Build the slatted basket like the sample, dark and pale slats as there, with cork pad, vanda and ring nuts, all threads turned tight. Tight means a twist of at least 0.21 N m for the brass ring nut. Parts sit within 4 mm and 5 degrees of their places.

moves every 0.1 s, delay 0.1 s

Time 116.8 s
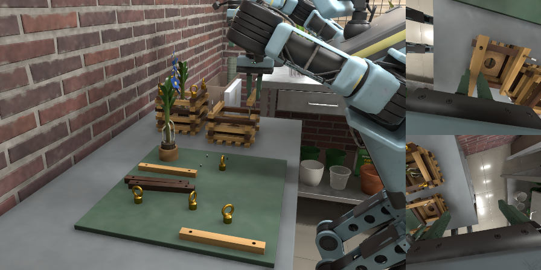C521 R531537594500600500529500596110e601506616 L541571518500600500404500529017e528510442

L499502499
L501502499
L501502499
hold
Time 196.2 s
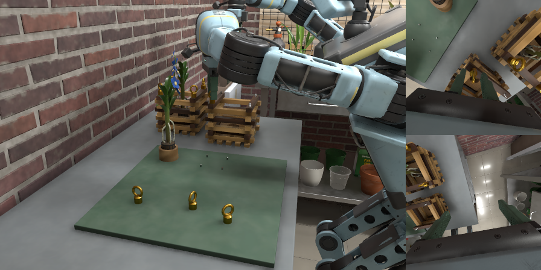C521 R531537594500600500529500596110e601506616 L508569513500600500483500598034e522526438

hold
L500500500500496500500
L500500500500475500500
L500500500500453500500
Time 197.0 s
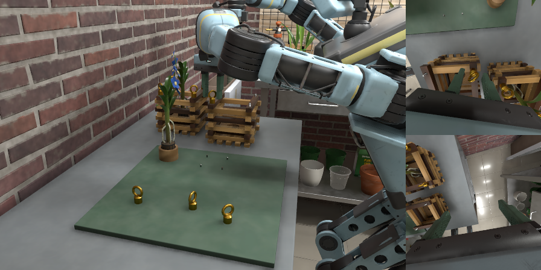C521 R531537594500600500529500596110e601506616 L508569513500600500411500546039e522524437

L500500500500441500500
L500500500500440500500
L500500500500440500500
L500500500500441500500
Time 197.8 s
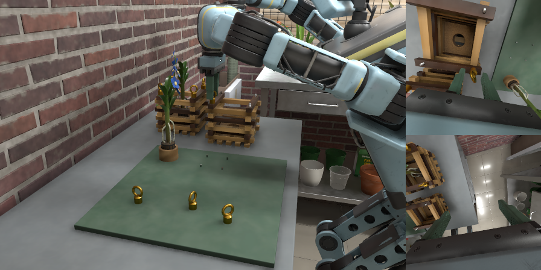C521 R531537594500600500529500596110e601506616 L508568513499600500465500406037e525516437

L500500500500465500500
L500500500
hold
L500500500500504500500
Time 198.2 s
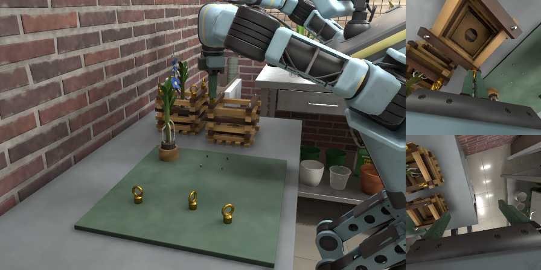C521 R531537594500600500529500596110e601506616 L508569513500600500517500401006e526513437

L500501500500523500500
L500501500500544500500
L500501500500553500500
L500501500500555500500e497508499
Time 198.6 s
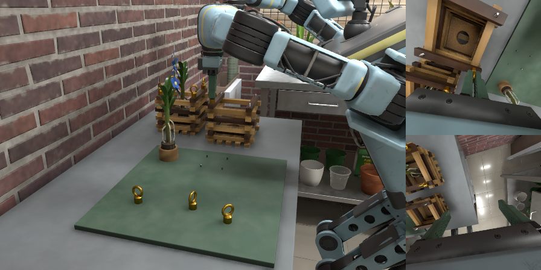C521 R531537594500600500529500596110e601506616 L508569513500600500483500401005e525516437

L500502500500555500500
L500503500499556500500
L500505500499556500500
L500507500499556499500e497510501
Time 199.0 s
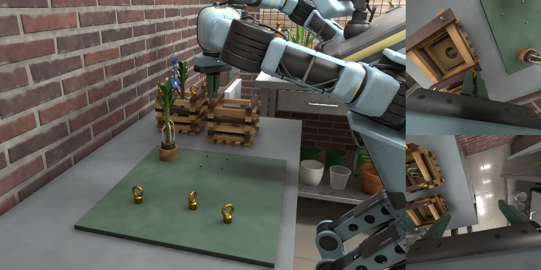C521 R531537594500600500529500596110e601506616 L508569513499600500416500446005e523519437

L500509500499555499500e497510501
L500510500499556500500e497510500
L500511500499556500500e497511500
L500512500499555500500e497511501
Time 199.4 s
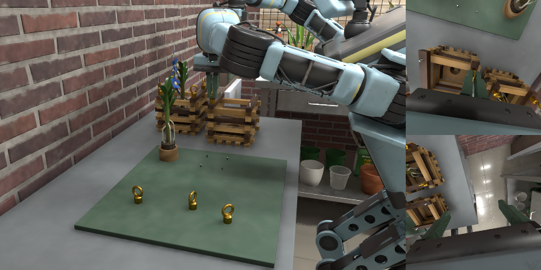C521 R532537594500600500529500596110e601506616 L508569513499600501407499537006e522522437

L501512500499555500500e497511501
L501512500499556499500e497511502
L501512500499556499500e497512501
L501512500499552499500e498509500
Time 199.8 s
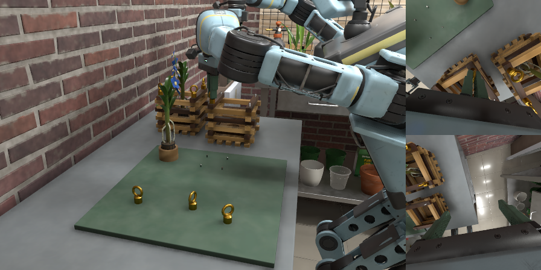C521 R532537594500600500529500596110e601506616 L508569513499600501465499594006e522525437

L501512500499533499500e498509500
Le498508501
hold
hold
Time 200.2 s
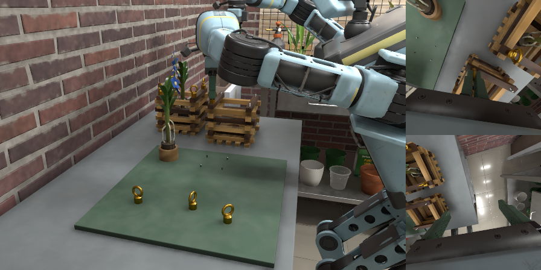C521 R532537594500600500529500596110e601506616 L508569513499600501503499600005e521527438

L501512500499516499500
L501512500499531499500
L501512500499537499500
L501511500499535499500
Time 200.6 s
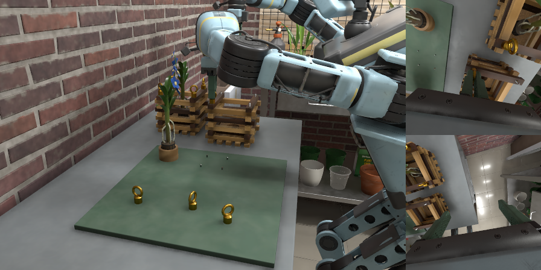C521 R532537594500600500529500596110e601506616 L508569513499600501525500597005e521527438

L501511500499522499500
hold
hold
hold
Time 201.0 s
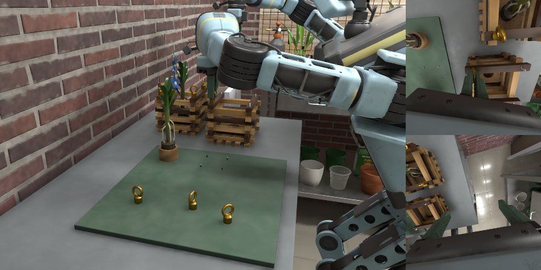C521 R532537594500600500529500596110e601506616 L508569513499600501555500584006e521529438

L501511500499499499500
L501511500499496499500
L501507500
L501503500499498499521
L501502500
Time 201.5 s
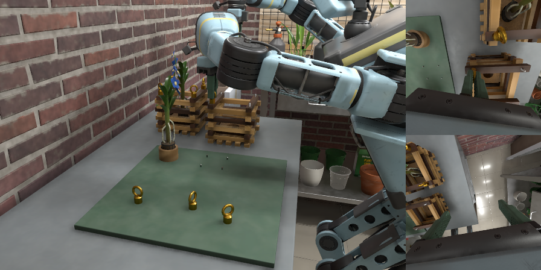C521 R531537594500600500529500596110e601506616 L508569513499600500553500585006e521529438

hold
L500501500500499500500
L500498500
L500490500
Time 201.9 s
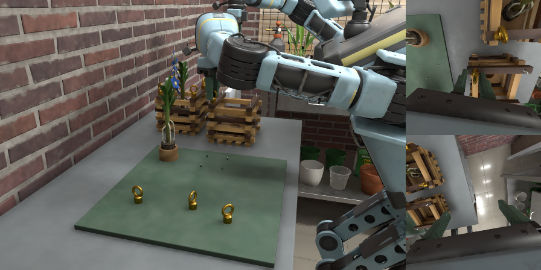C521 R531537594500600500529500596110e602506616 L508569513500600500552500585027e521529438

L501481497500497500500
L504481484500487500500e503485484
L507486467500475500500e502489467
L510497453500465500500e502498453
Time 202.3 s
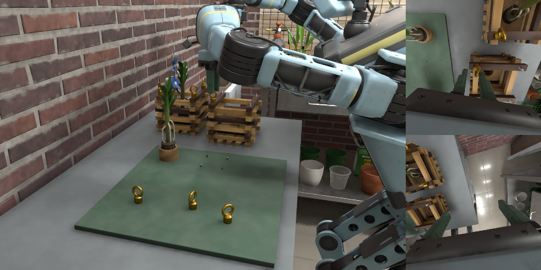C521 R531537594500600500529500596110e602506616 L509563510500600500545500590027e522525436

L512507446500459500503e505502444
L513512444500457500500
L513513443500456500500
L510514443500455499500
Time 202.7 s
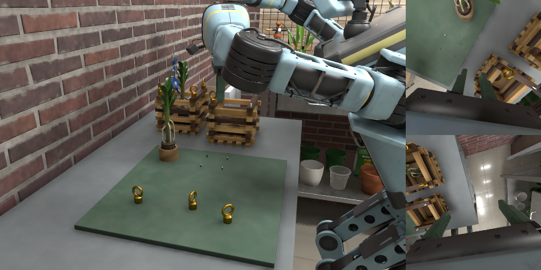C521 R531537594500600500529500596110e602506616 L514564488499600500488500599030e524525413

L505513444500454499500e522507446
L499513444500454499500e525508450
L493513446500453500500e526511455
L486513449499453500500e525511462
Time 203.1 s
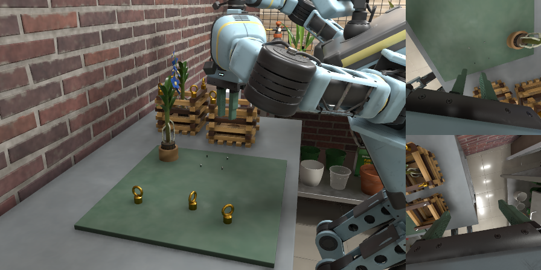C521 R531537594500600500529500596110e601506616 L516570463500600501428499569030e533529389

L480513451499453500500e523513468
L473513453500454500500e521511474
L466514455500454500500
L462513459500455500500
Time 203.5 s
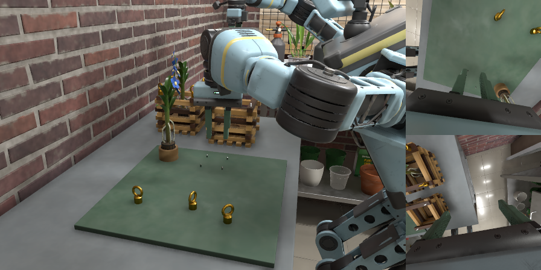C521 R531537594500600500529500596110e602506616 L507576441500600500400500504030e544534374

L458512461500456500500
L456512462499457500500
L456512463499457500500
L459514467500461501500e494502506
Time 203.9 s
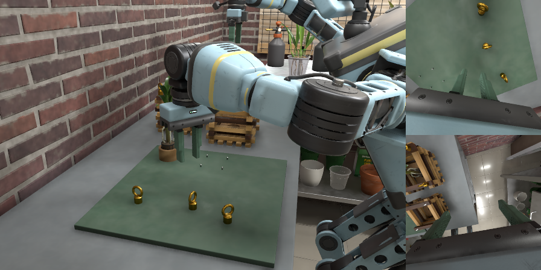C521 R531537594500600500529500596110e602506616 L490581423500600500419501441030e546537372

L464517471500466501500e493501507
L478519482499479501500
L490519494499491501500
L497512500
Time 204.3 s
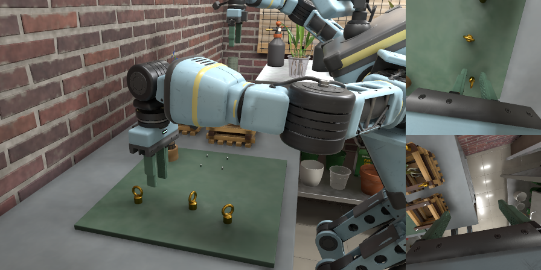C521 R531537594500600500529500596110e601506616 L475589411500600500457500410030e543538374

hold
hold
hold
hold
L492503504
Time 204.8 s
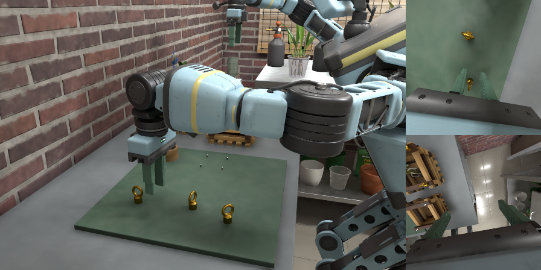C521 R531537594500600500529500596110e601506616 L475592411500600500458500409030e543539374

L485507507
L480510510500499500500
L478511510
L483513508
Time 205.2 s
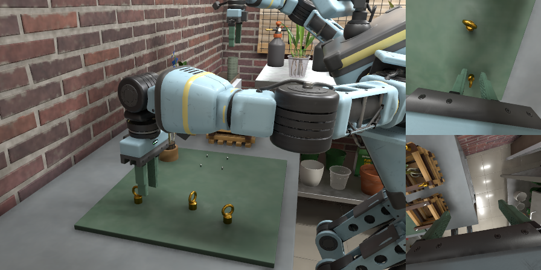C521 R531537594500600500529500596110e601506616 L469594413500600500459500409030e538540379

L490512505500500500500
L496508502
hold
L500500500
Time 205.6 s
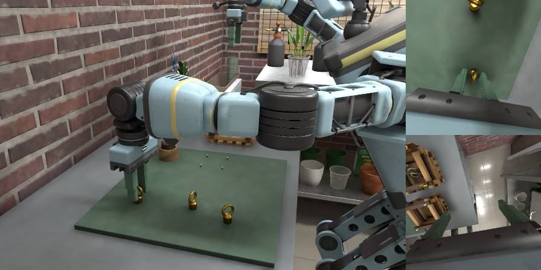C521 R531537594500600500529500596110e601506616 L464599416500600500459500409030e534542384

L500500500500500500470
hold
hold
hold
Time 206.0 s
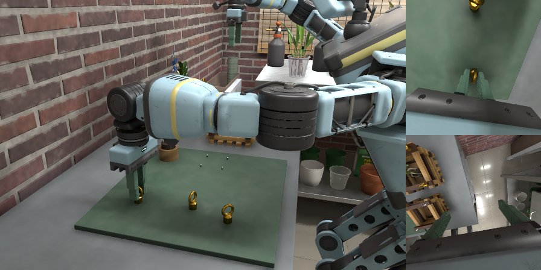C521 R531537594500600500529500596110e601506616 L464599416500600500459500409014e534542384

hold
hold
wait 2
L500491500
L503479502
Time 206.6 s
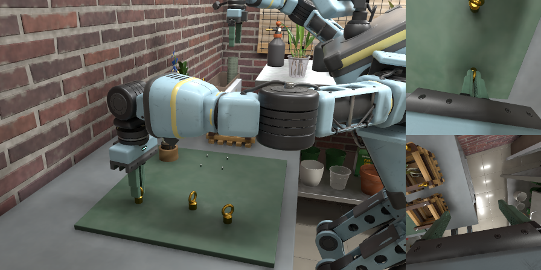C521 R531537594500600500529500596110e601506616 L464598416500600500459500409005e534541384

L515470513500499500500
Re500500500 L530469524500498500500e510486489
L539471531500497500500
L544475535500497499500
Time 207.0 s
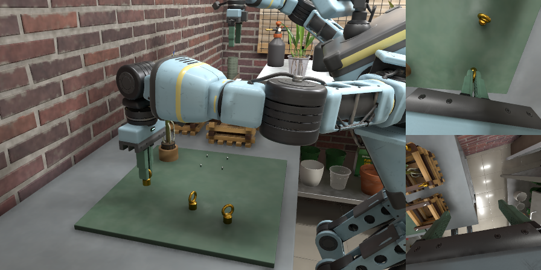C521 R531537594500600500529500596110e601506616 L470587421499600500460500408005e537537381

L546478537500497499500
L546477538500497499500
L546477538501497499500e500488503
L546477539501497500500e498484507
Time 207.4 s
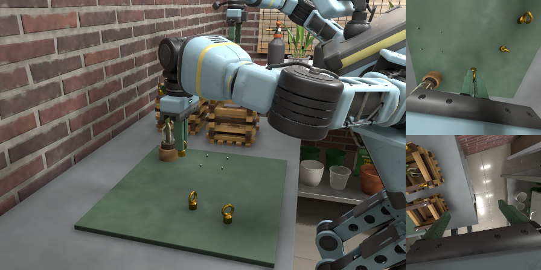C521 R531537594500600500529500596110e601506616 L490577437499600500465499406005e539534379

L543478541500497500500
L540480544500497499500
L536483549500497499500
L532485553500497499500
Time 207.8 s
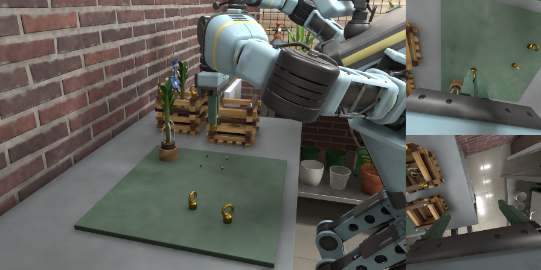C521 R531537594500600500529500596110e601506616 L509567454499600500469500405005e537527384

L526488556500497499500e482480544
L521490559501497500500e484479550
L515494561501497500500e486482554
L510497562501497500500
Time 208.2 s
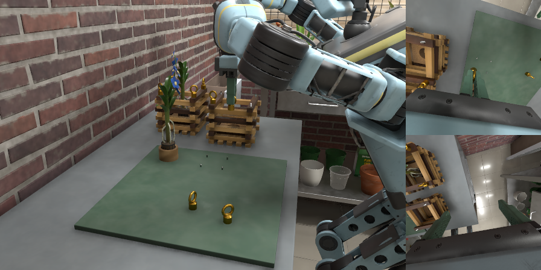C521 R531537594501600500529500596110e601506616 L521562478500600500473499404005e529518403

L505500563500497500500
L502501563500497500500
L500502563501497500500
L500502562
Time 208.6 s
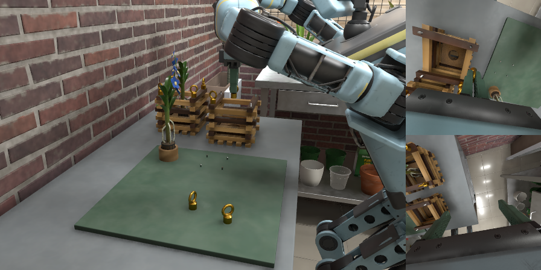C521 R531537594500600500529500596110e601506615 L524561502500600499477499403005e525514430

L500502559501498501500
L500502555501497501500
L499502543
L499501529500499500500
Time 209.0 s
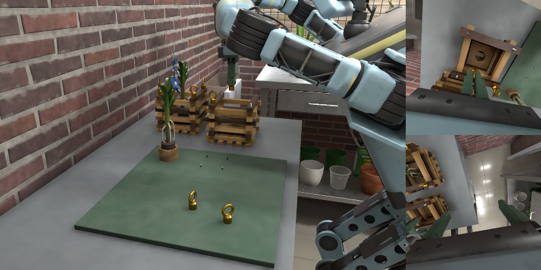C521 R531537594500600500529500596110e601506616 L524562532500600500482500402005e528515455

L498501514
hold
L499500499
hold
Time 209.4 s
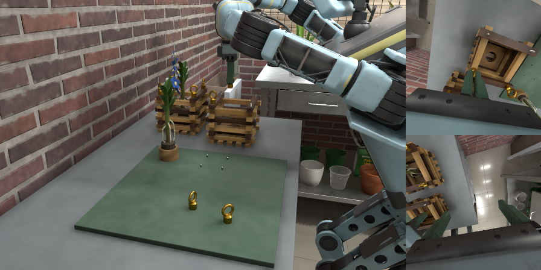C521 R531537594500600500529500596110e601506616 L524563540500600500483500401005e531516464

hold
L491502501
L483504502
L481506503
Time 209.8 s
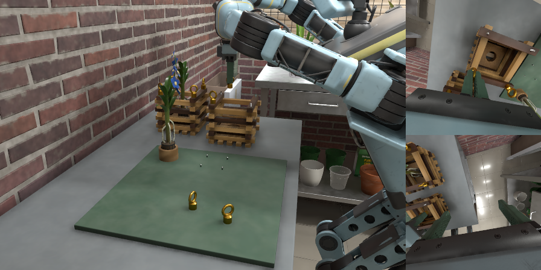C521 R531537594500600500529500596110e601506616 L523563540500600500483500402005e531517464

L484506503
L490506501
L497505500
L501503500
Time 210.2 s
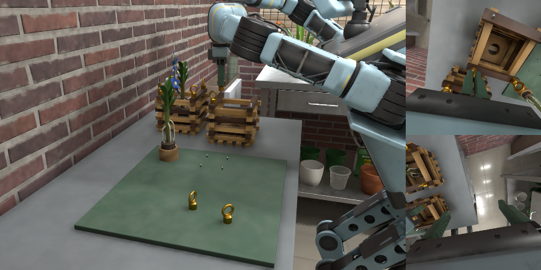C521 R531537594500600500529500596110e601506616 L516566541500600500483500402005e531519466

L502502500
L501501501
L500501502
L499501502
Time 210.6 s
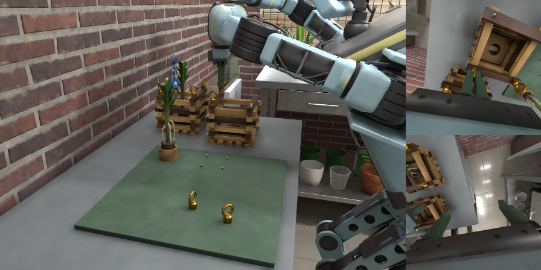C521 R531537594500600500529500596110e601506616 L516567541500600500483500402005e531519466

L498501501
L497501500
hold
L499500499
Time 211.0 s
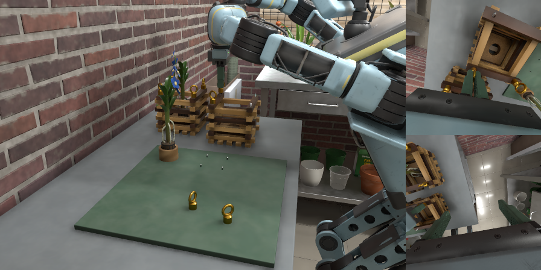C521 R531537594500600500529500596110e601506616 L516567541500600499483500402005e531520466

L500500498
L501501498
hold
L502500499
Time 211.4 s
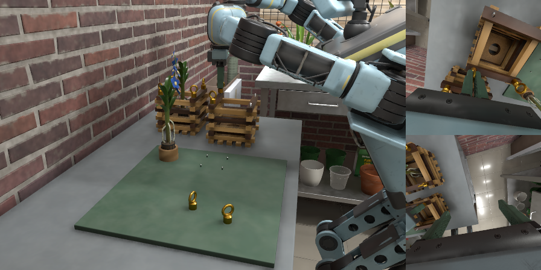C521 R531537594500600500529500596110e601506616 L516567541500600500483500402005e530520465

L502501500
L502501501
L501501502
L500501501
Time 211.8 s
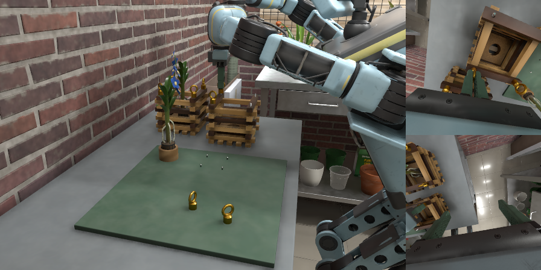C521 R531537594500600500529500596110e601506616 L516567541500600500483500402006e531520466

L499502500
L499503499
L499504499
hold
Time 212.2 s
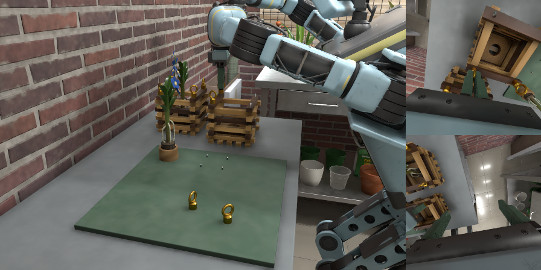C521 R531537594500600500529500596110e601506616 L516568541500600500483500402005e531520466

hold
L499503500500525500500
L499502500500550500500e499503500
L499502500500559501500
L500502500500559501500
